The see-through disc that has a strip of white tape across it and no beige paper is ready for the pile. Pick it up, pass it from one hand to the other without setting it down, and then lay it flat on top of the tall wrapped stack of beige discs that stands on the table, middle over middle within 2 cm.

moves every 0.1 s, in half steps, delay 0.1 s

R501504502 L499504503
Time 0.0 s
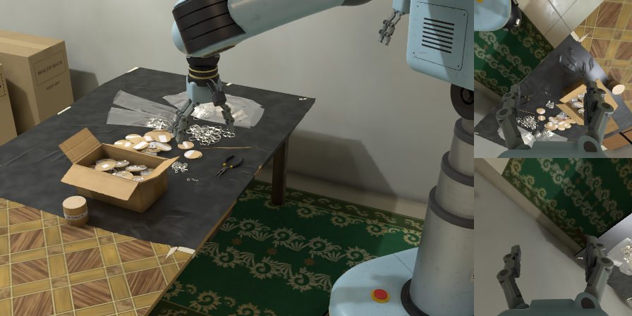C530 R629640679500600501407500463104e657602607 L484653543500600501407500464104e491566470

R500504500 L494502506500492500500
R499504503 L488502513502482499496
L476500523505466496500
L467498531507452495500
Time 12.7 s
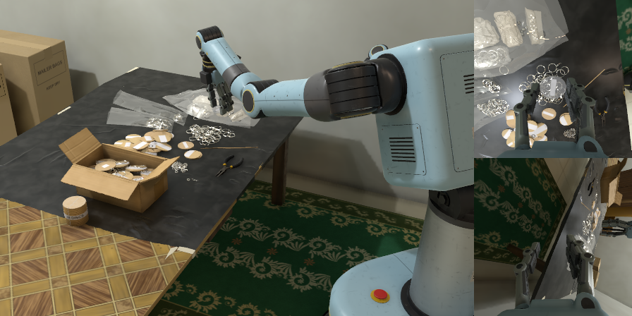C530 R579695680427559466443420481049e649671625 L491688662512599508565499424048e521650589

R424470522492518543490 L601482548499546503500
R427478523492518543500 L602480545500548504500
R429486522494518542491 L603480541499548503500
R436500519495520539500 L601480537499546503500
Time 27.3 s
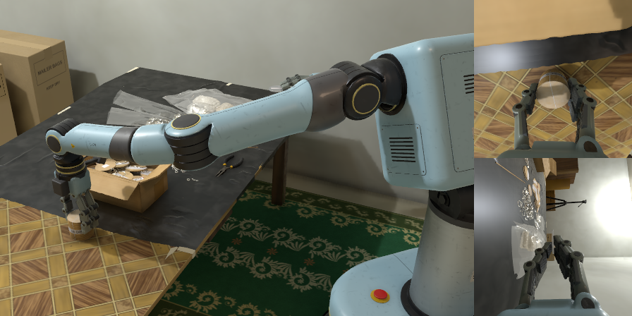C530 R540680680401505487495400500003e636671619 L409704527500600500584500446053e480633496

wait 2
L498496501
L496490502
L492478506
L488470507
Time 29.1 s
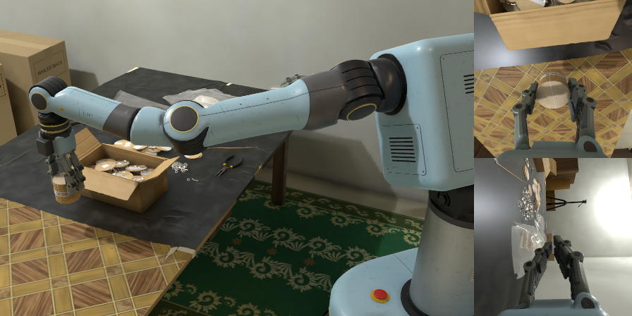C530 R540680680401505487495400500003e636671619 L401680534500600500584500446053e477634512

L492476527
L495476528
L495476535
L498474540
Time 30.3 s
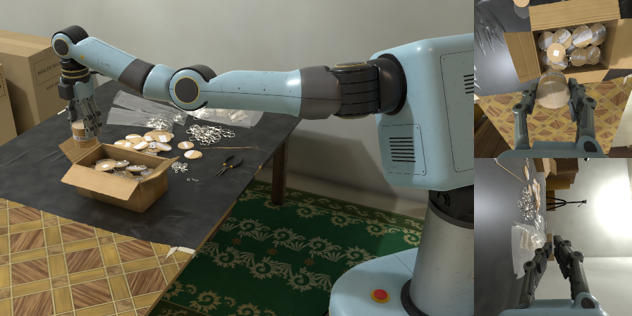C530 R540680680401505487495400500003e636671619 L407664573500600500583500444053e479625544

L544502603500506500500
L546506602500508500500
L549510599502508499500
L553514597502508499500
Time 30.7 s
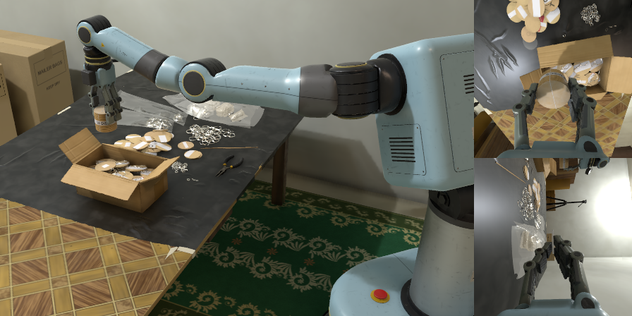C530 R540680680401505487495400500003e636671619 L416664594500600499580499440053e483625556

L555518596500508500500
L558520595500510500500
L561520591500512500500
L564524588500512500500
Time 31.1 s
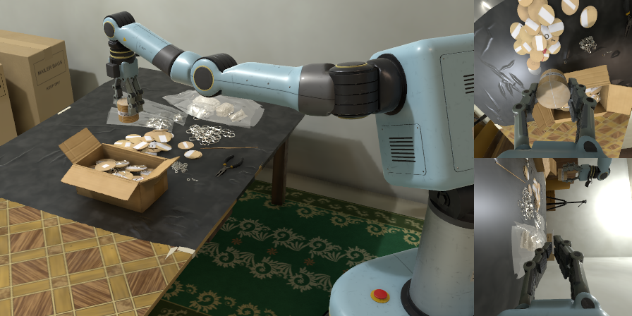C530 R540680680401505487495400500003e636671619 L427667614500600499576500435053e489626567

L568524586500512500500
L571526583501514497500
L572524580501516497500
L575522577500518500500
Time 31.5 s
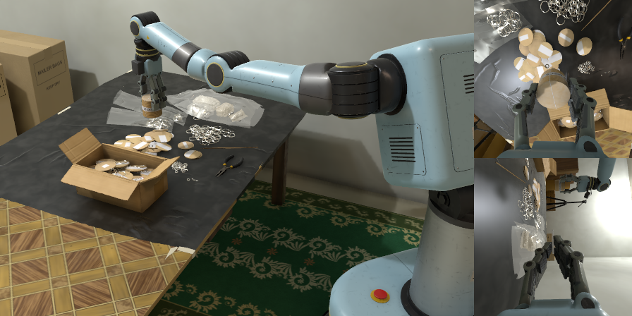C530 R540680680401505487495400500003e636671619 L442672632501600499570499428053e497628577

L580522574500518500500
L584524573500518500500
L586520568502520499500
L589518564502522499500
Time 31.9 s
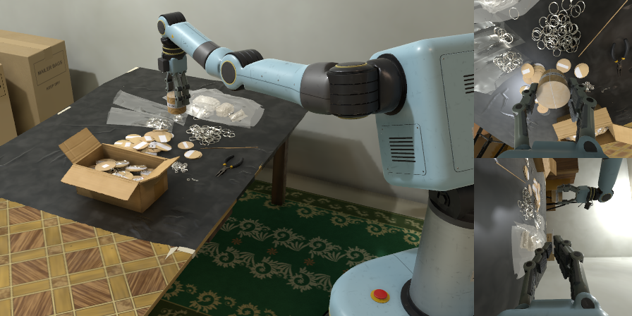C530 R540680680401505487495400500003e636671619 L458676648500600499560499420053e506630585

L592518561500522500500
L593516558500524500500
L595514555499524498500
L598514549499524498500
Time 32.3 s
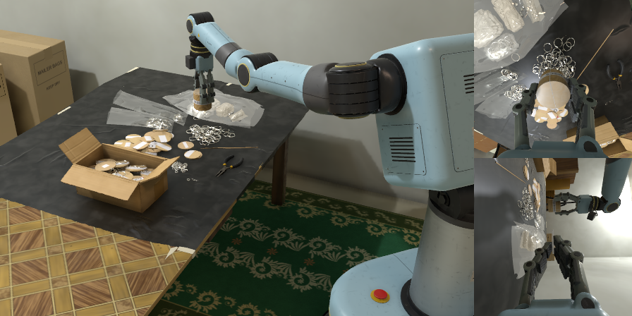C530 R540680680401505487495400500003e636671619 L477680660500600500545500411053e516634592

L600512546500524500500
L601516543502524499500
L601520543501524497500
L600524540499522498500
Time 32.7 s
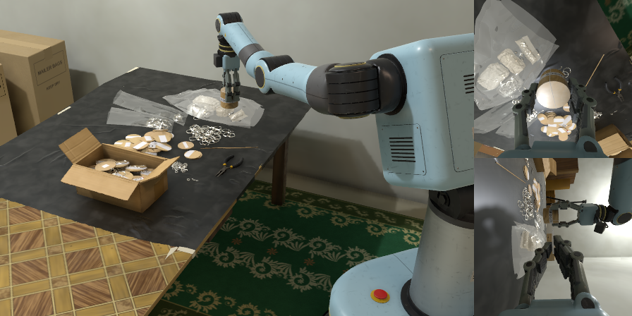C530 R540680680401505487495400500003e636671619 L498682670500600500529500404053e527638597

L591522535500520500500
L577522528500518500500
L554518520500512500500
L534510514500506500500
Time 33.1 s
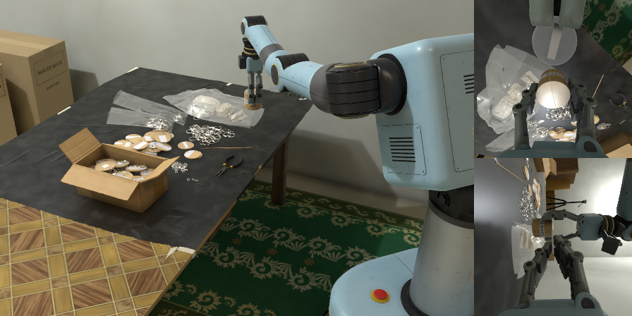C530 R540680680401505487495400500003e636671619 L516687676500600499515499401053e538638600

L514504507502504499500
L503504503
L500504500
hold
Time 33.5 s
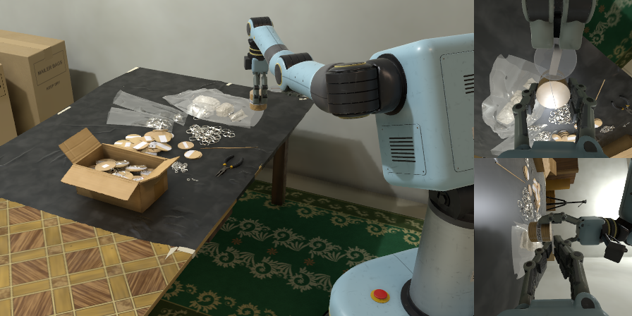C530 R540680680401505487495400500003e636671619 L519687678500600500513500401053e540638601

hold
R487508499
R475510498
R463508496
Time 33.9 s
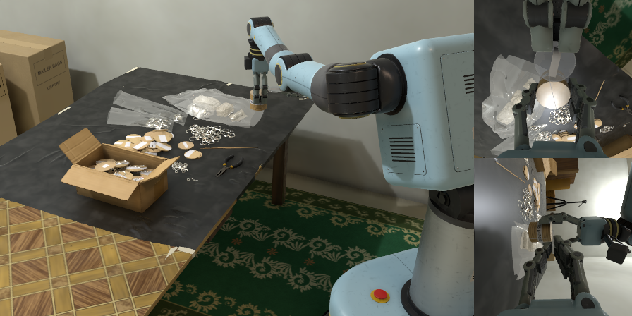C530 R539681680401505487495400500003e635670619 L519687678500600500513500401053e540638601

R462506497
R462506497
R466508497
R475508498
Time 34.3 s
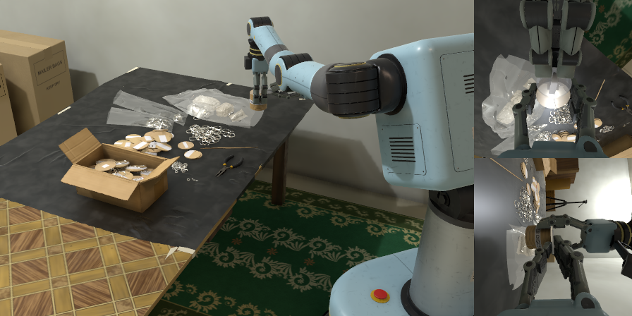C530 R531682679401505487495400500003e631664621 L519687678500600500513500401053e540638601

R487508501499500498513
hold
hold
hold
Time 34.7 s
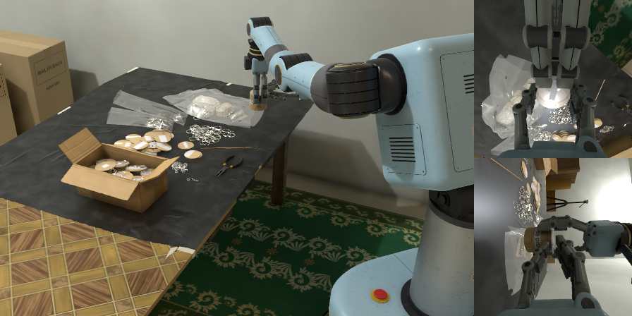C530 R529682679401505487495400500018e629660623 L519687677500600500513500401053e540638601

hold
hold
R508504503 L491502500
R517504504 L480502498500498500500
R528504505 L462498492500494500500
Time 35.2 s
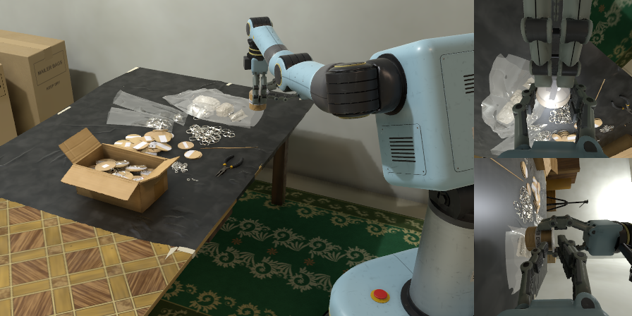C530 R530682679401505487495400500019e629661623 L518687677500600500513500401053e540638601

R534502507 L445492484500490500500
R537502506 L428484474500484500500
R537500506 L413480466500478500500
R540502507 L405480461498476501500
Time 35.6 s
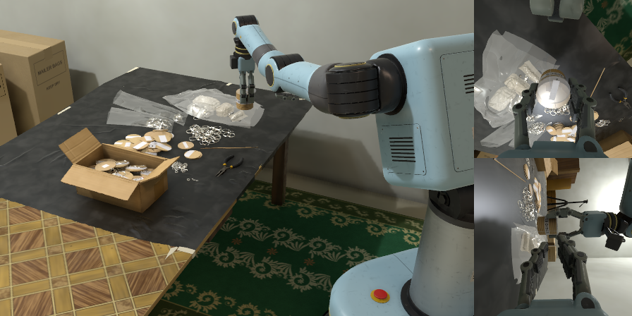C530 R537682680401506487494400500019e633667620 L506685673500600500522500402053e534638599

R540500507499500503516 L402482460498474501500
R539502505 L404482459500476500500
R537500506500500500540 L402488455500476500500
R537502506500500500533 L403490452500476500500
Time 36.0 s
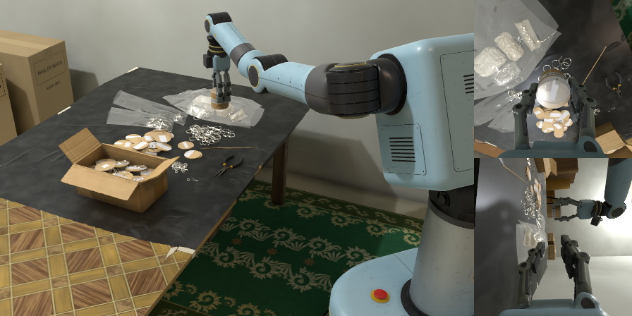C530 R545682681401505487495400501037e638673618 L486680664500600500539500408053e523636595

R537500506500500500533 L405490452498476501500
R532502504 L408488448499478503500
R521500504 L410486443501478502500
R511504504 L411486440500478500500
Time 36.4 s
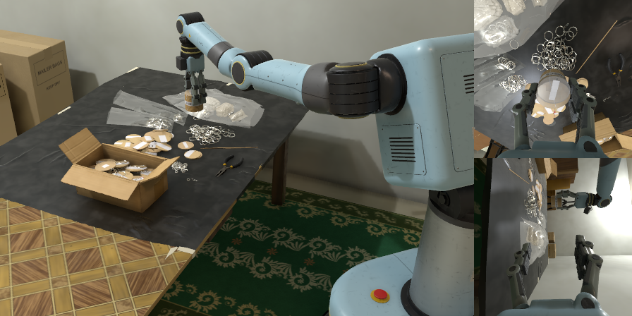C530 R553681682401505487495400500077e643676617 L466678653500600500554500416053e512632590

R503504503 L414484437500480500500
L419482433498482501500
L422484429498482501500
L425480428500484500500
